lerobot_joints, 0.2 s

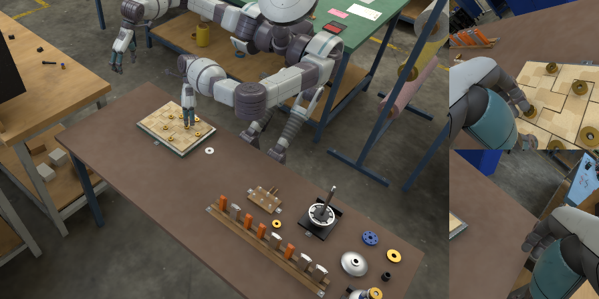R joints 146 100 -101 116 87 -66 8, 579 -557 206, 0 0 -100, 99 17 0, 79, tips 21 8 153, 30 108 155, 6 107 155. L joints 127 -3 -101 107 78 -112 158, 541 -192 69, 0 0 -100, -64 -76 0, 39, tips 21 -28 153, 30 -87 154, 6 -87 155. Torso joints 350. Base. Camera 1453 704 1243, -55 -40 -73, -64 77 6
{"right_j1.pos": 146.4, "right_j2.pos": 99.8, "right_j3.pos": -100.8, "right_j4.pos": 116.2, "right_j5.pos": 87.3, "right_j6.pos": -66.4, "right_j7.pos": 7.8, "right_grip.pos": 66, "right_thumb_x.pos": 21.0, "right_thumb_y.pos": 8.1, "right_thumb_z.pos": 153.1, "right_index_x.pos": 29.9, "right_index_y.pos": 107.7, "right_index_z.pos": 154.7, "right_middle_x.pos": 5.9, "right_middle_y.pos": 107.4, "right_middle_z.pos": 154.7, "left_j1.pos": 127.5, "left_j2.pos": -3.0, "left_j3.pos": -101.2, "left_j4.pos": 107.4, "left_j5.pos": 78.0, "left_j6.pos": -112.4, "left_j7.pos": 158.4, "left_grip.pos": 33, "left_thumb_x.pos": 21.1, "left_thumb_y.pos": -28.3, "left_thumb_z.pos": 153.2, "left_index_x.pos": 29.9, "left_index_y.pos": -87.5, "left_index_z.pos": 154.4, "left_middle_x.pos": 5.7, "left_middle_y.pos": -87.2, "left_middle_z.pos": 154.5, "t1.pos": 349.8, "forward.pos": 0.0, "left.pos": 0.0, "turn_left.pos": 0.0}

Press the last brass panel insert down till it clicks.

{"right_j1.pos": 146.4, "right_j2.pos": 99.8, "right_j3.pos": -100.9, "right_j4.pos": 116.2, "right_j5.pos": 87.3, "right_j6.pos": -66.3, "right_j7.pos": 7.8, "right_grip.pos": 67, "right_thumb_x.pos": 20.9, "right_thumb_y.pos": 8.4, "right_thumb_z.pos": 153.1, "right_index_x.pos": 29.9, "right_index_y.pos": 107.9, "right_index_z.pos": 154.7, "right_middle_x.pos": 5.9, "right_middle_y.pos": 107.6, "right_middle_z.pos": 154.7, "left_j1.pos": 125.0, "left_j2.pos": -2.9, "left_j3.pos": -101.1, "left_j4.pos": 107.0, "left_j5.pos": 75.9, "left_j6.pos": -113.4, "left_j7.pos": 158.2, "left_grip.pos": 33, "left_thumb_x.pos": 21.1, "left_thumb_y.pos": -28.2, "left_thumb_z.pos": 153.2, "left_index_x.pos": 29.9, "left_index_y.pos": -87.5, "left_index_z.pos": 154.3, "left_middle_x.pos": 5.8, "left_middle_y.pos": -87.2, "left_middle_z.pos": 154.7, "t1.pos": 350.7, "forward.pos": -0.1, "left.pos": 0.1, "turn_left.pos": 0.0}
